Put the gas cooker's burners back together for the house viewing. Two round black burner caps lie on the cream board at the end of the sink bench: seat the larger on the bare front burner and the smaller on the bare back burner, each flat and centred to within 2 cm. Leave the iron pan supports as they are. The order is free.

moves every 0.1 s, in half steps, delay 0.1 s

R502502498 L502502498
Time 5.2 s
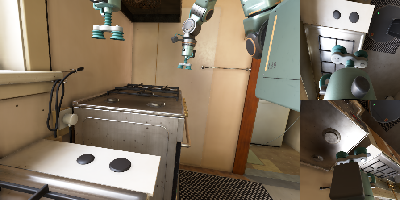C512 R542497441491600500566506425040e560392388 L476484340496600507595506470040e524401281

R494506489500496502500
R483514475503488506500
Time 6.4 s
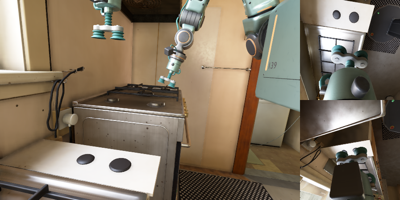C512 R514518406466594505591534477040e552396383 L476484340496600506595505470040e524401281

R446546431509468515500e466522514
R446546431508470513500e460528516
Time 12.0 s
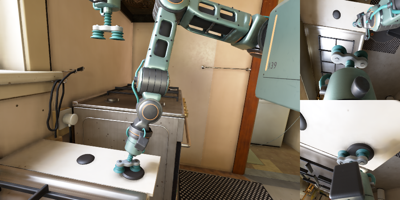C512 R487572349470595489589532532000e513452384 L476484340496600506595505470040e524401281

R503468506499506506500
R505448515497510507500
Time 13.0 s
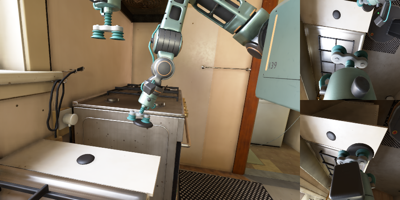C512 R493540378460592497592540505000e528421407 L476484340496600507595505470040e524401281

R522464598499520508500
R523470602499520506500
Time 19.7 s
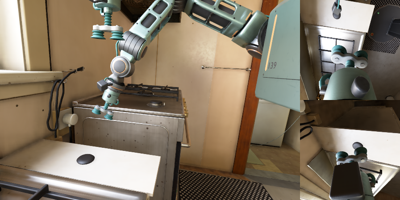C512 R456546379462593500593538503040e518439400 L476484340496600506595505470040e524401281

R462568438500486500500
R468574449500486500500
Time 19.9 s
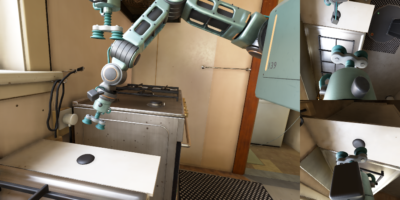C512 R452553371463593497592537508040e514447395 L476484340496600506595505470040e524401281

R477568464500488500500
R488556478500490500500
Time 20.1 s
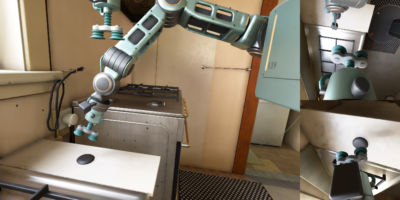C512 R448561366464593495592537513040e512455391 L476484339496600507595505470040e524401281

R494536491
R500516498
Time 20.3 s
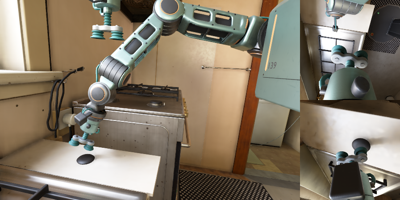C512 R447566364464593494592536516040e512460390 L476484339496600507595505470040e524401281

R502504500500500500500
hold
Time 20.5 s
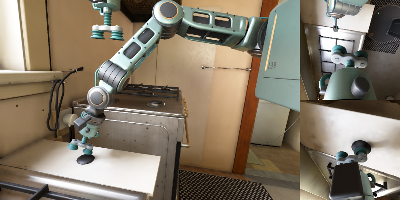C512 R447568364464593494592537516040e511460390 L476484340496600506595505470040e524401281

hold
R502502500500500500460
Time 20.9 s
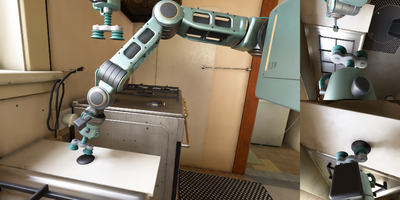C512 R447568364464593494592536516040e511461390 L476484339496600507595505470040e524401281

R502512500500500502500
R502512500
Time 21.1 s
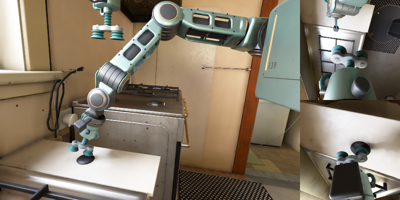C512 R447569364464593494592537516000e511462390 L476484340496600506595505470040e524401281

R502512500
R502512500
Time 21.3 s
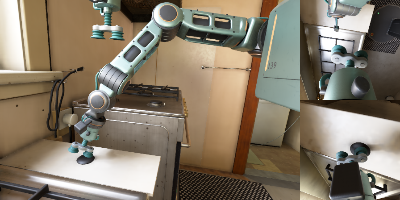C512 R447570364464593494592537516000e511463389 L476484340496600506595505470040e524401281

R502512500
R502514500
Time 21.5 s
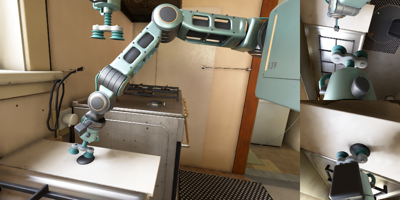C512 R447572364464593494592537516000e511464389 L476484340496600507595505470040e524401281

R500514502
R502514502
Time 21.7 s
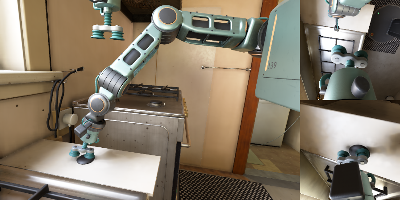C512 R447573364464593494592537516000e511465389 L476484340496600507595505470040e524401281

R502516502
R500502500500500500500
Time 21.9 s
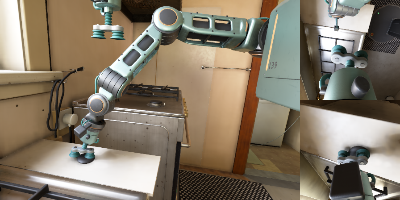C512 R447573364465593494592536516000e511466389 L476483339496600507595506470040e524401281

R500500500500500502500
R496500501
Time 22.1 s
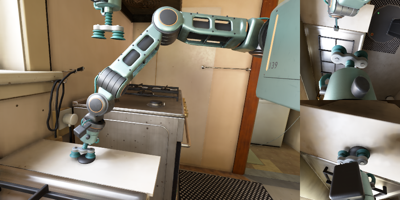C512 R447573364466594494593534516000e511465389 L476484340496600506595505470040e524401281

R500502500499500506500
hold
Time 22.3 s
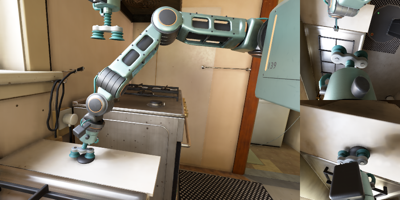C512 R447573364466594494593534516000e511465389 L476484340496600506595505470040e524401281

hold
R501486504499502506500
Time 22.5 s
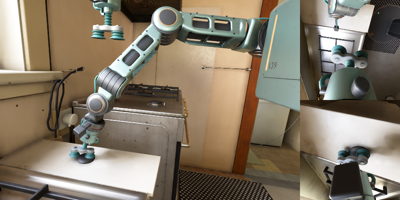C512 R447573364466594494592535516000e511465389 L476484340496600506595505470040e524401281

R501470506499504508500
R501452514499506508500
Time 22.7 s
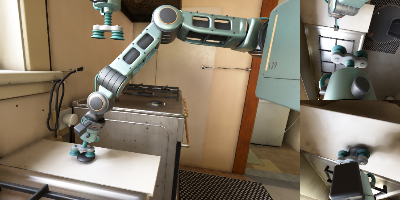C512 R447570364465593494592536515000e511462390 L476484340496600506595505470040e524401281

R502436524499510508500
R501422540499512508500
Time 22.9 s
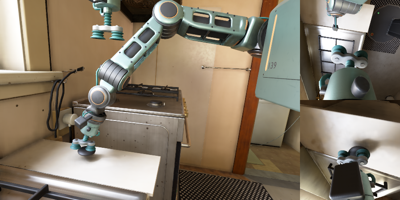C512 R447563367463593495592537512000e512456392 L476484340496600507595505470040e524401281

R502420557499514508500
R501424571499516508500
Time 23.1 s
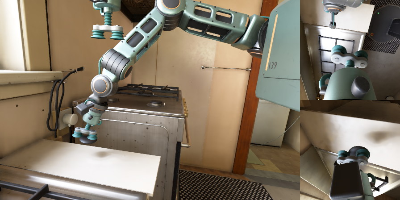C512 R448554373462592497592539507000e514448397 L476484339496600507595505470040e524401281

R500432579499516508500
R500444586499514508500
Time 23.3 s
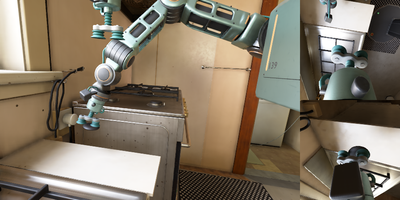C512 R448546381460592499592540502000e517442402 L476484340496600507595505470040e524401281

R501450591499514508500
R499458594499514508500
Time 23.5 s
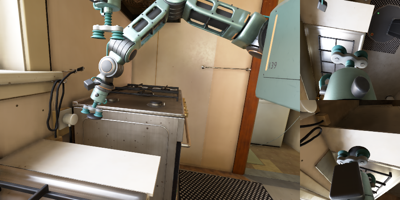C512 R447541391459591501591541497000e520437408 L476484340496600507595505470040e524401281

R499462596499514508500
R498468600501516506500
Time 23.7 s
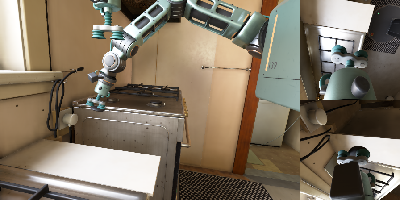C512 R447536402458591502590542492000e523434415 L476484340496600507595505470040e524401281

R500474600501516504500
R499478602500516502500
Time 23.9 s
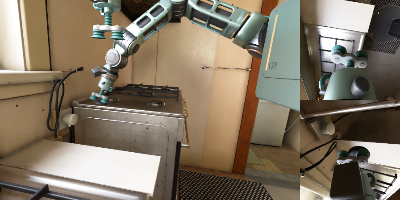C512 R447533412458591505590542487000e525433420 L476484340496600507595505470040e524401281

R499482604500518502500
R499488604500518500500
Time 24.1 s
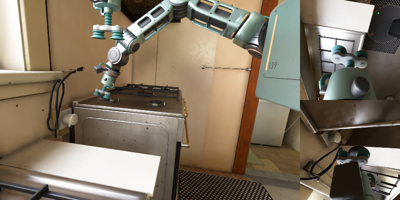C512 R447531424460591507589541481000e527433425 L476484340496600507595505470040e524401281

R499494602500516498500
R499498606500518498500
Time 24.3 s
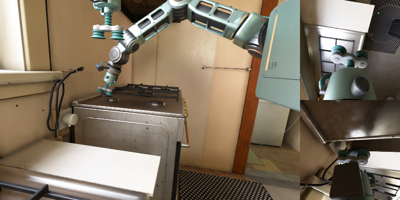C512 R446530435462592508589538475000e528435428 L476484340496600507595506470040e524401281

R499502604500518500500
R499510606500516500500
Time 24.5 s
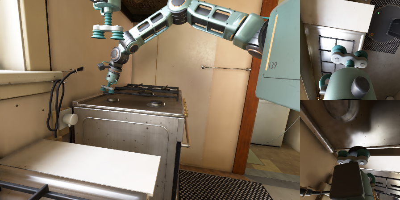C512 R446530446465593510588536469000e529438432 L476484340496600507595506470040e524401281

R501516602500516498500
R499524596500516498500
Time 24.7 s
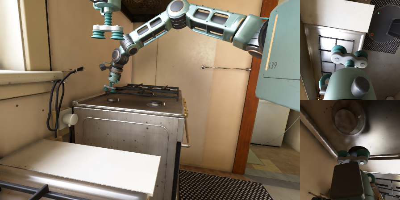C512 R446531457468594511587534464000e528443435 L476484340496600507595506470040e524401281

R497530584502516500500
R497530562502512502500
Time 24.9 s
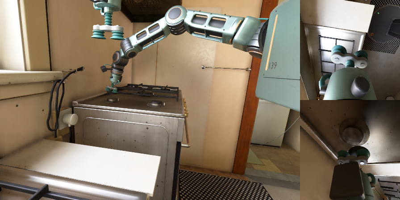C512 R445535468471595512585531458000e527450437 L476484340496600506595506470040e524401281

R499526541502508502500
R500516520
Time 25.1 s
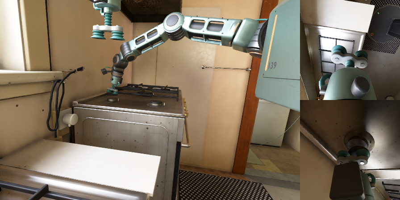C512 R445538472472595512584530456000e526454437 L476484340496600506595505470040e524401281

hold
R500500500
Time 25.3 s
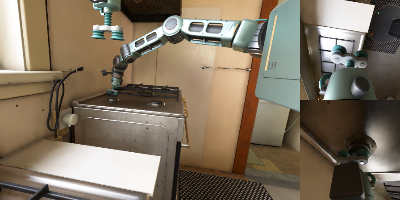C512 R445538472472595512584531456000e526456437 L476484340496600506595505470040e524401281

hold
hold
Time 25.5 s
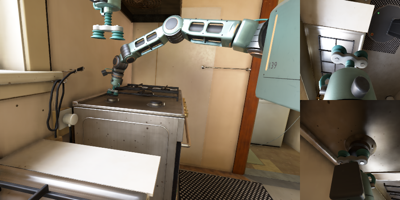C512 R445538472472595512584531456000e526455437 L476484339496600507595505470040e524401281

hold
R498502502
hold
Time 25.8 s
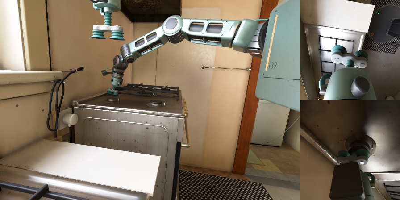C512 R445538472472595512584531456000e526456437 L476484340496600506595505470040e524401281

R498502500
hold
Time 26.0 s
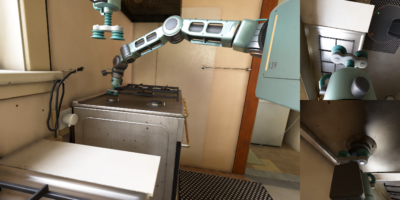C512 R445538472472595512584531456000e526456437 L476484340496600506595505470040e524401281

hold
hold
R498502500
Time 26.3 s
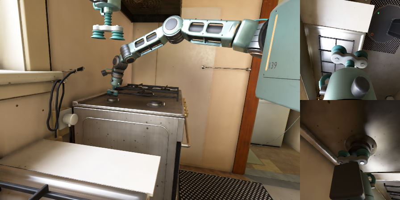C512 R445538472472595512584531456000e526456437 L476484340496600506595505470040e524401281

R496504499505502503500
R493508495
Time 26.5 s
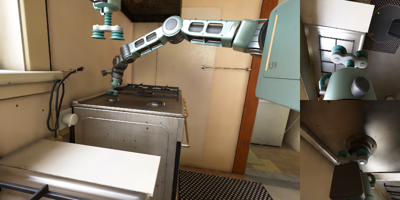C512 R445539472472595513584531456000e525456437 L476484340496600506595505470040e524401281

R491508496504500501500
R491508494
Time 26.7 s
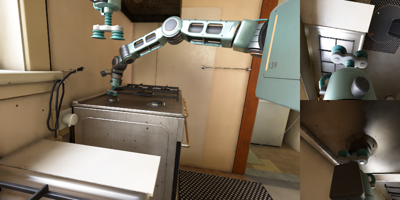C512 R444539471473595514584530456000e524458436 L476484340496600506595505470040e524401281

R495510495
R498512500503500504500
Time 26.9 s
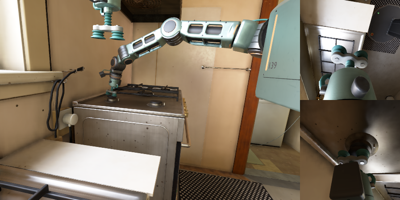C512 R443540470474595514585530456000e524459435 L476484339496600507595505470040e524401281

R498512502
R498512502
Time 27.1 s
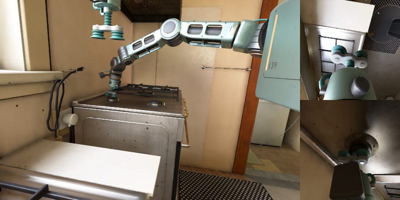C512 R443541471474596514585529456000e523460435 L476484340496600507595505470040e524401281

R500514502
R500502500
